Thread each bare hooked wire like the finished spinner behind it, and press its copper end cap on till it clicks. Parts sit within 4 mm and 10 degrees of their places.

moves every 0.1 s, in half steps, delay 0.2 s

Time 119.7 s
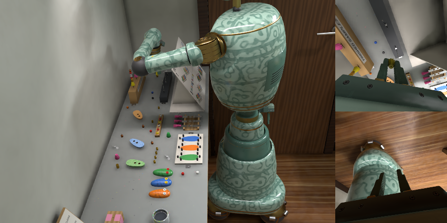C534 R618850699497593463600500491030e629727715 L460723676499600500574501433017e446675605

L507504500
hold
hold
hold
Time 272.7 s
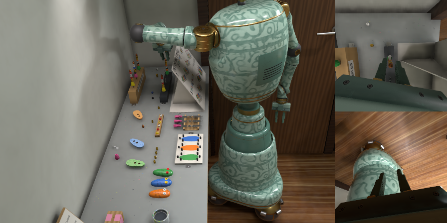C534 R642850700486593466593500462030e657727712 L471728726509597524593500464022e445652647

hold
L497478489
L493460477
L481468445497498501500
L471492416496496500500e489494420
L463502400496496500500
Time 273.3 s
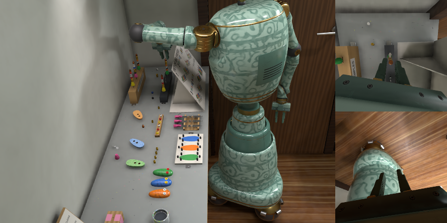C534 R642850700486593466593500462030e657727712 L470724724509597524593500464022e445650644

L463504397496496502503
L466504396495496501500
L466504396495496501500
L464506395495496501500
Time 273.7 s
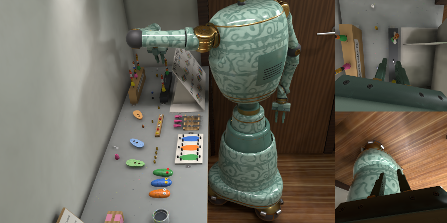C534 R642850700486593466593500462030e657727712 L463723705508597522594500466025e443651624

L463508397495496501500
L463508397495496501500
L463510397495496501500
L466512396495496501500
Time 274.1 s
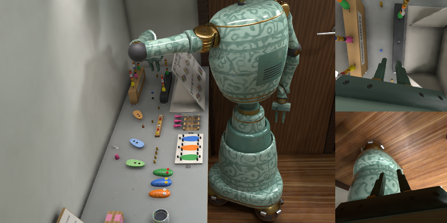C534 R642850700486593466593500462030e657727712 L455724683506598519595500469025e447658601

L466514396495494501503
L464516395493494500500e562540422
L463518397493496500500e562540434
L463518397495496501500e563536444
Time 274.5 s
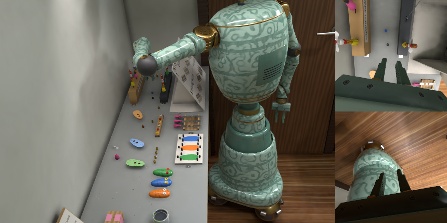C534 R642850700486593466593500462030e657727712 L447727662505598517596500472028e457666582

L463518397495496501500e561528450
L463518397495496501500e557522457
L463520397495496501500e554518462
L463518397495496501500e547514472
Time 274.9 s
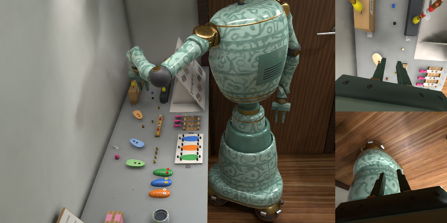C534 R642850700486593466593500462030e656727712 L439730641503599514597500475028e471674569

L463518397495496501503e544516477
L463518397495496501500e539516481
L463518397495494501500e531514486
L464518398495494501500e524512491
